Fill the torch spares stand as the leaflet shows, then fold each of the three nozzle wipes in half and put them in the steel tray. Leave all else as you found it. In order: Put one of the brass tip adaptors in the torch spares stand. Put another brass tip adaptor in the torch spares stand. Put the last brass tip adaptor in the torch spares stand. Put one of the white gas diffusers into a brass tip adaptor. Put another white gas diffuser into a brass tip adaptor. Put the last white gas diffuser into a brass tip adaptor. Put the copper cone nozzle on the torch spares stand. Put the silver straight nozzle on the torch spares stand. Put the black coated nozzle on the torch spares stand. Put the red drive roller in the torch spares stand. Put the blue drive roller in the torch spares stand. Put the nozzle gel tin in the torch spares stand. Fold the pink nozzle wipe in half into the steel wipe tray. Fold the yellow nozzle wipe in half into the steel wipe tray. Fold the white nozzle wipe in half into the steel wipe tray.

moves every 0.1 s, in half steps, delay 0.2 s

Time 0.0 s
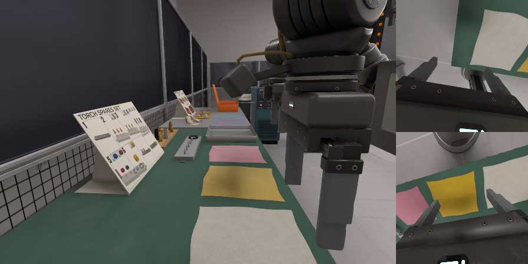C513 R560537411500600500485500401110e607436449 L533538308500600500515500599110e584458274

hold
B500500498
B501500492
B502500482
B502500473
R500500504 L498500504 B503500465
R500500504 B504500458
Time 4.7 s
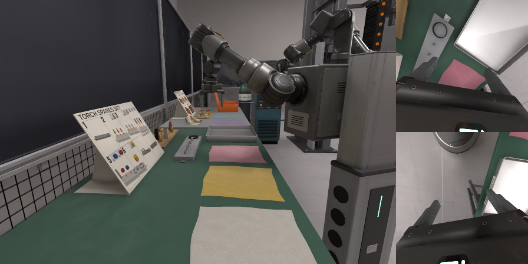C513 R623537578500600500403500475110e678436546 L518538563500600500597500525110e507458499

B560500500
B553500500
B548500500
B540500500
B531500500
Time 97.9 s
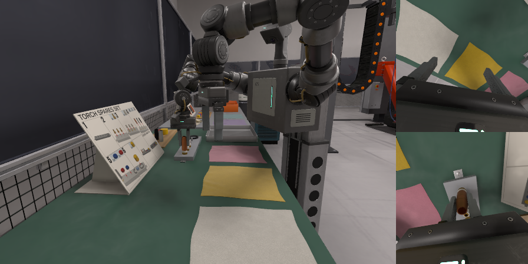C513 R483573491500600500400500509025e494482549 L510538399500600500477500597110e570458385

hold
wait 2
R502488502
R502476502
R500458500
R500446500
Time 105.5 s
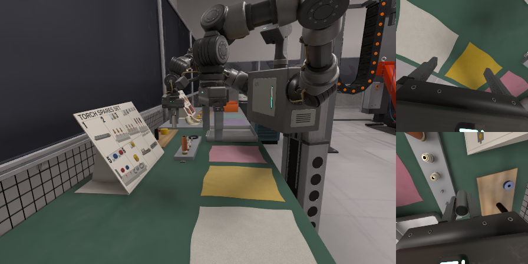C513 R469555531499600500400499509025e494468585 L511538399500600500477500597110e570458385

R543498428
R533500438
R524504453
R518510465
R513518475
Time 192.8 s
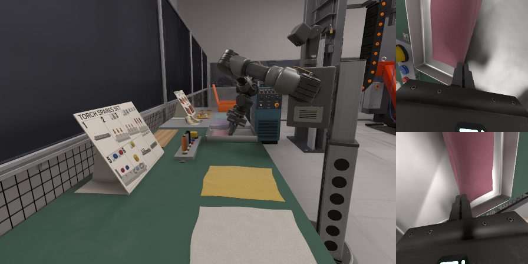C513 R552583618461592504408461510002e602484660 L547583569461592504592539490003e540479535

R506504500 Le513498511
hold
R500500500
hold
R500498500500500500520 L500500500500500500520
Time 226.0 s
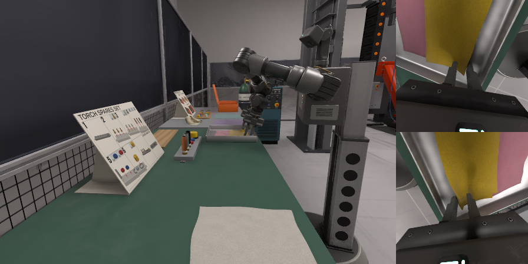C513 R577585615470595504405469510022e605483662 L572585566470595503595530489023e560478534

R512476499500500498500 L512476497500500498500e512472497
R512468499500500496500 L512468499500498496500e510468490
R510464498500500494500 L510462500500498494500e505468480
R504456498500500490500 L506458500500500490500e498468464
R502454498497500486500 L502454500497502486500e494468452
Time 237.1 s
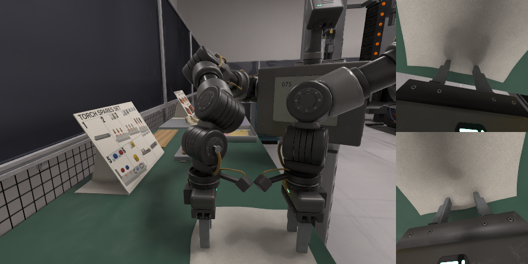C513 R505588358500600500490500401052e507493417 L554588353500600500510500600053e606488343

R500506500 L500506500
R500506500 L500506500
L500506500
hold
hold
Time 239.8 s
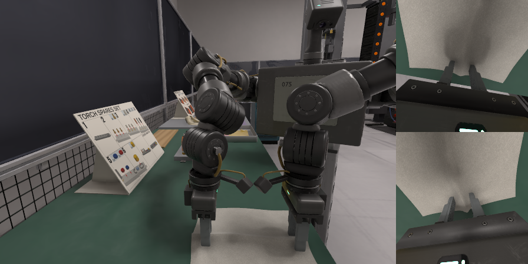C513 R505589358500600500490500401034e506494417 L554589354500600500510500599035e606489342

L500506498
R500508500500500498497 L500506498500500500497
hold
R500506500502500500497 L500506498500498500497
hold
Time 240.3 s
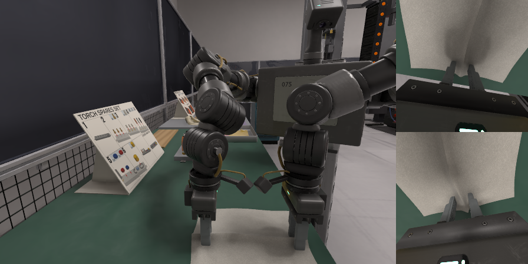C513 R505589358500600500490500401028e507494416 L554589354499600500510500599029e606489342

R498508500500500500497 L500506498500500500497
hold
R500506502500500500497 L500506500500500498497
hold
R498508500502500500497 L500506498500500500497
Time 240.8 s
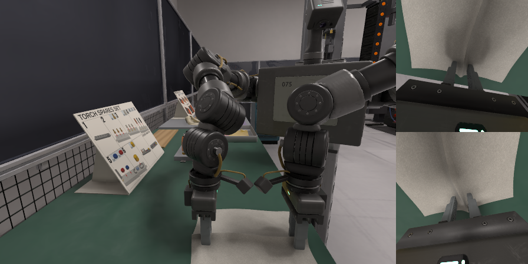C513 R505589358499600500490500401024e507494416 L554589354499600500510500600025e607489342

hold
R500506500500500500497 L500506498500500500497
hold
R498508500500500498497 L500506498500500500497
hold
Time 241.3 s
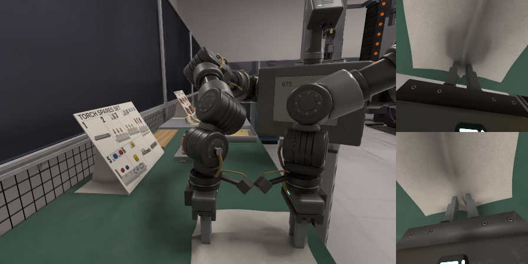C513 R505589358499600500490500401019e507494416 L554589354500600500510500600019e606489342

R500506500502500500497 L500506498500500500497
hold
R498508500500500500497 L500506498500500500497
hold
R500506500500500500497 L500506500500500500497
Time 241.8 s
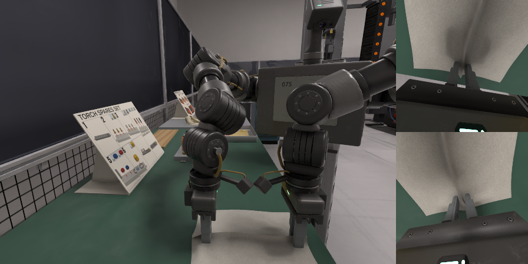C513 R505589358499600500490500401015e507494416 L554589354500600500510500600016e606489342

hold
R498508500502500500497 L500506498500500500497
hold
R498506498500500500497 L500506498500500500497
hold
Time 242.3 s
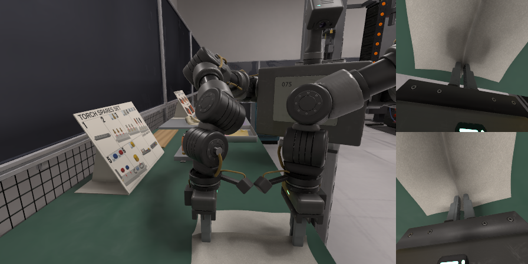C513 R505589358499600500490500401009e507494416 L554589354500600500510500600009e606489342

R500508500500500498497 L500506498500500500497
hold
hold
R500506500 L500506498500500498506
hold
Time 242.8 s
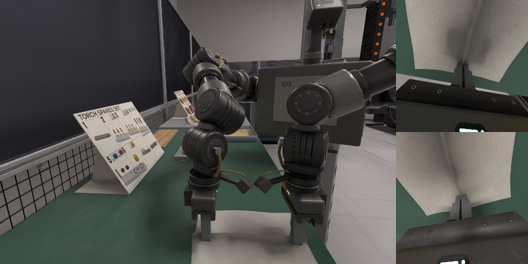C513 R505589358500600500489500401002e507494416 L554589354499600500510500600003e607489342

R500506500502500500506
hold
hold
hold
hold
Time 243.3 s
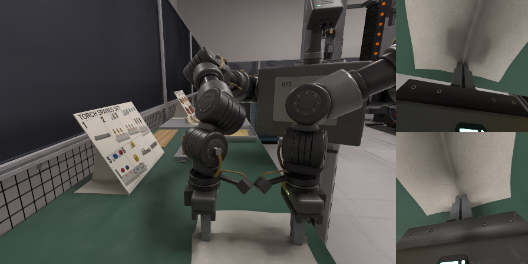C513 R505589358500600500489500401002e507494416 L554589354500600500510500600003e606489343

R500508500500500500490 L500506498500500500490
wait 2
R500506500
R500502500 L500502498
R500496500 L500496498
R500488500 L500488498
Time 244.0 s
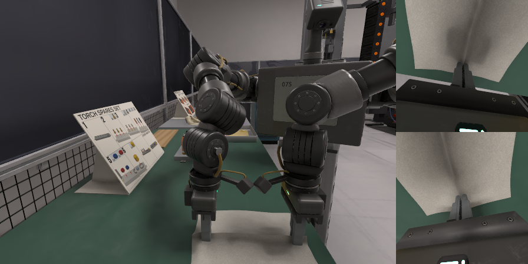C513 R505589358499600500489500401002e507494416 L554589354500600500510500600003e606489342

R500480500 L500478498
R500472502 L500472500
R500466502 L500468500
R498462500 L500464500
R500462500 L500460502
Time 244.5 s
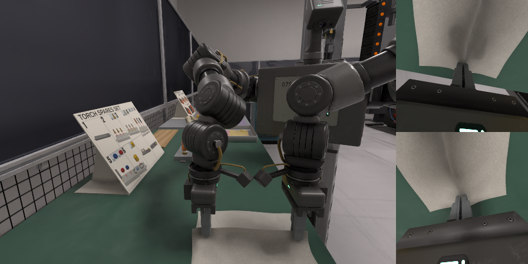C513 R505584358500600500489500401002e507491417 L554584353500600500510500600003e607486343

R500460500 L500458500
R500460502 L502460500
R500460502 L502460500
R500460500 L500458500e508466510
R500460500 L500460502
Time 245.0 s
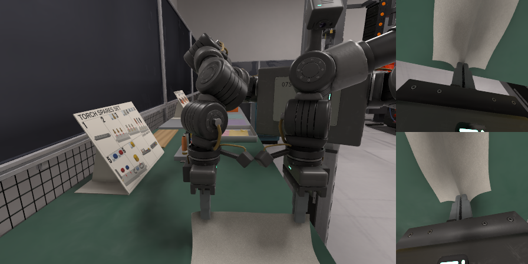C513 R505574358500600500490500401002e508484418 L554574353500600500510500600003e609480344

R500458500 L500460502
R500460500 L500460500
R500460500 L500460500
R500460500 L500460500
R500460500 L500460500
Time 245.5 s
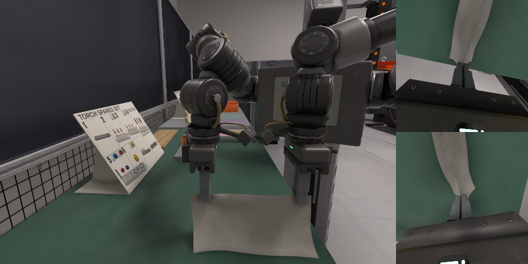C513 R505563358500600500489500401002e510477420 L554563354500600500510500600003e611472346

R500460502 L500460500
R500458500 L500460500
R500462500 L502462500
R498466500 L500466500
R498472502 L500472502
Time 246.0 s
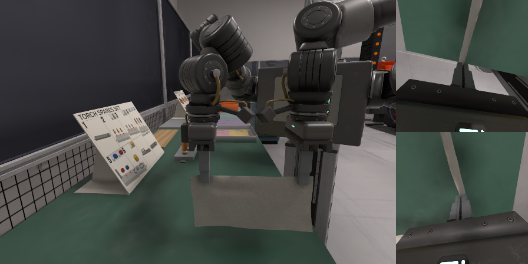C513 R505552358500600500489500401002e512471421 L554552353500600500510500600002e613466348

R500476500 L500476502e504480510
R500482500 L500482500e504482510
R500488500500498500500 L500488500
R500494500 L500494500
hold
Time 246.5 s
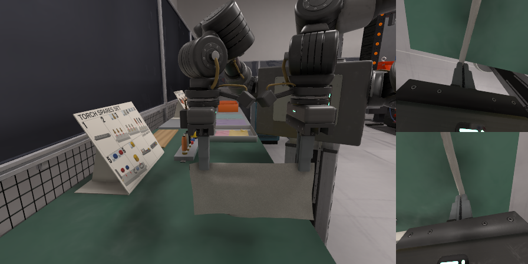C513 R505546358500600500489500401002e515467422 L554546354500600500510500600003e615461351

hold
hold
hold
hold
hold
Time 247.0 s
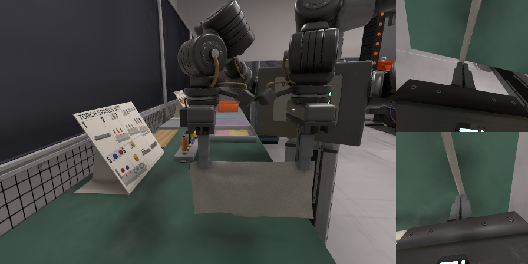C513 R505545358500600500490500400002e515467422 L554545354500600500510500600003e615460351

hold
hold
B499500500
B493500500
B482500500
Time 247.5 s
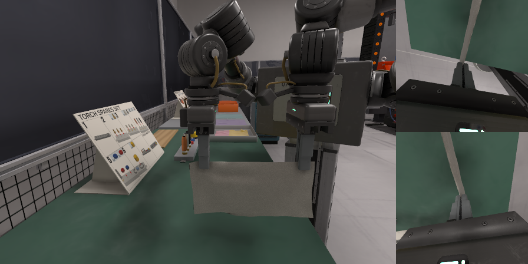C513 R505545358500600500490500400002e515467422 L554546354500600500510500600003e615460351

L504496504 B470500500
B460500500
B450500500
B442500500
B438500501
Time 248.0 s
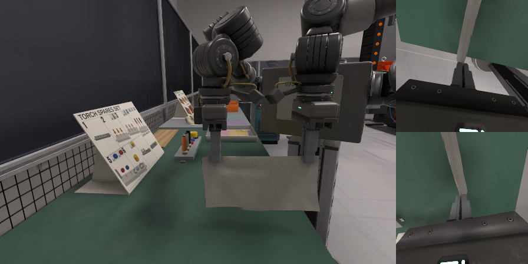C513 R513546369500600501490501400002e522467431 L562546365500600500510500600003e622460360

B434500501
B434500500
B434500500
B436500500
B440500500
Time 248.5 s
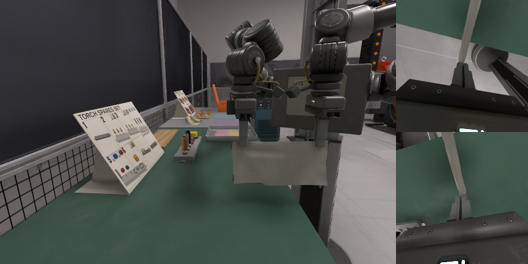C513 R534545396500600500490500400002e542467458 L583545392500600500510500600003e642460387

B448500500
L498502498500500500500 B457500501
B466500501
B477500500
L498502496 B488500500
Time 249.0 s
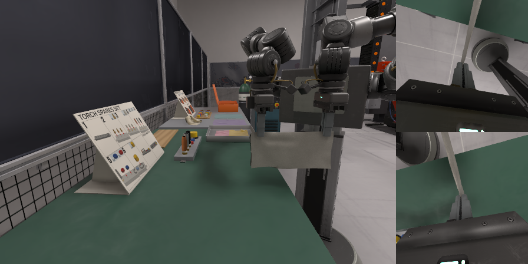C513 R551545419500600500490500400002e560467482 L600545415500600499510501600003e660460411

B497500497
B500500491
B500500483
B499500474
R498496506 B499500466
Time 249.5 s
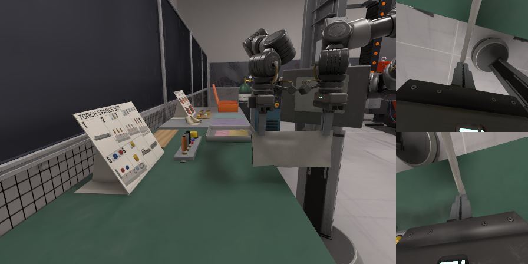C513 R552546424500600501489501401002e563467488 L601546419500600500511500599003e662460416

L498498504 B498500459
L498500502 B498500452
B498500446
R498500502500502500500 B497500440
B497500435
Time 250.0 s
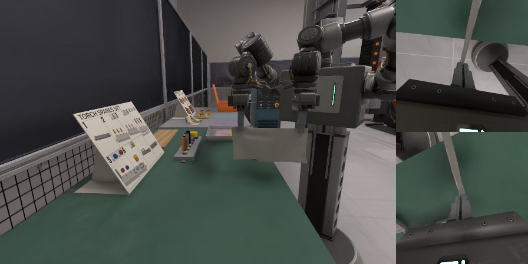C513 R537545443500600501474500403002e558467502 L585545431500600500526500597002e647460418

L500498504 B497500428
B496500425
B496500422
B496500419
B496500416
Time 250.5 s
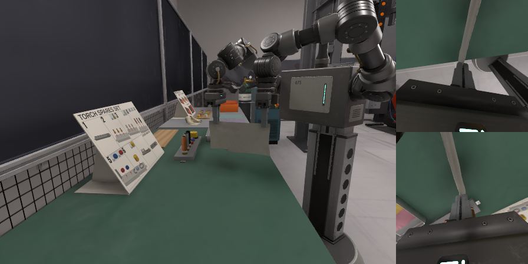C513 R518545480500600500450500414002e554467531 L561545456500600500549500587002e619460427

B496500415
B496500415
R500500502 B496500416
B496500416
B496500418
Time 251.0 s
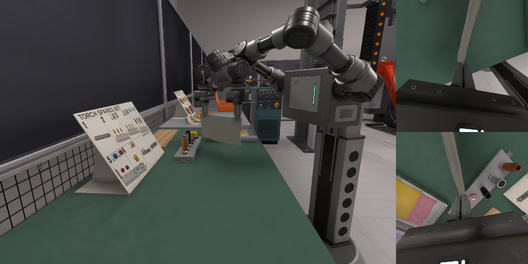C513 R509545529500600500426500433002e558467566 L542545493500600500574500568002e589460448

B496500423
B496500425
B497500430
R502498498 B497500436
L500500498 B497500441
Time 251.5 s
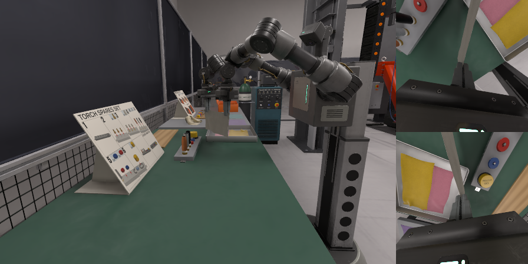C513 R514545575500600500410500457002e573467597 L536545531500600500590500544002e568460475

B497500448
B498500455
R500500498 B498500462
L500500496 B498500470
B499500478
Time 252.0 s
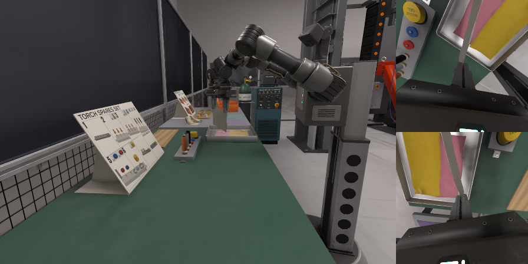C513 R526545605500600500403500476002e589467616 L539545558500600500597500525002e558460498

R500498496 B499500486
L500500496
hold
hold
R498500500
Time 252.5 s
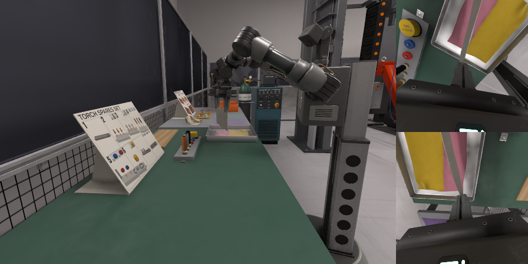C513 R531545613500600500402500482002e595467621 L540545565500600500598500519002e555460506

hold
hold
hold
hold
hold
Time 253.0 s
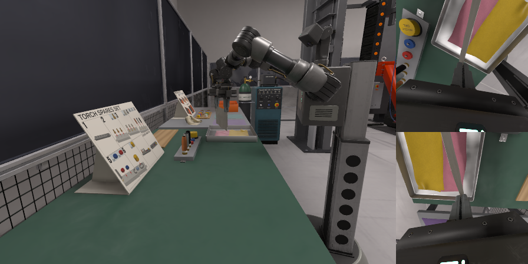C513 R530545613500600500402500482002e595467621 L540545564500600500598500519002e555460505

hold
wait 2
R500500504500502500500 L492500502500502500500
R498500508500506500500 L482498507500506500500
R499500512500512500500 L473500511500512500500
R497502516500516500500 L467500514500518500500
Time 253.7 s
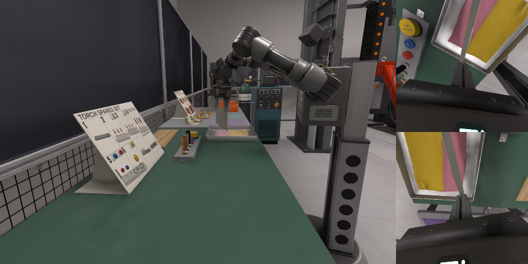C513 R530545613500600500402500482002e595467621 L540545565500600500598500519002e555461505

R497502520500522500500 L461500516500522500500
R495502520500524500500 L455500518500524500500
R493502518500522502500 L455502518500524500500
R491502516500520502500 L457504516500520502500
R491504512500516500500 L463506514500516502500
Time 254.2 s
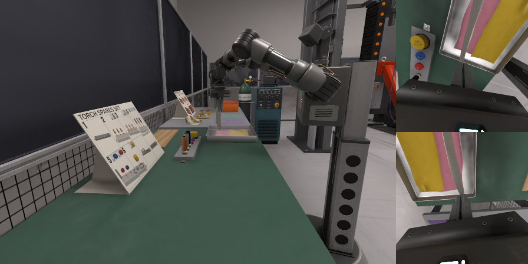C513 R529546617500600500400500498002e594469623 L530545568501600500600499503002e556462512

R488506509500512500500 L468506510500512502500
R484510507 L472510507
R484514505502504500500 L478514505500504500500
R486522503 L484522503
R488528501 L488528501
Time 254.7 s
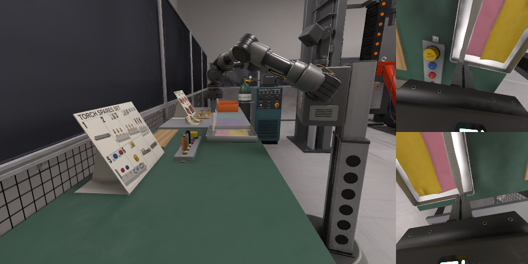C513 R526547620500600499401500511002e592473621 L521547572500600500599500489002e557466520

R490524500 L492526500
R494520502 L494518500
L498510500
hold
R502498500
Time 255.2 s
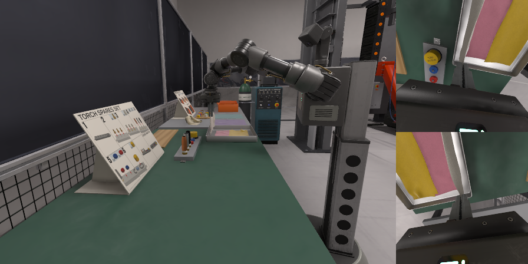C513 R523553621500600500401500511002e589478619 L518553572501600500599499489002e556470522

hold
hold
R500500500
hold
hold
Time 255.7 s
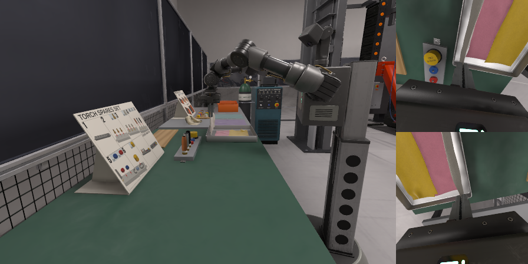C513 R523553621500600500401500512002e589478619 L518554572500600500599500489002e555471522

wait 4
R502508500 L500506500500498502500
R502516500498498500500 L500514500
R502524500 L502522500500500502500
R504526500500500502500 L504526500500500504500
R510526500502502506500 L510526498500500506500
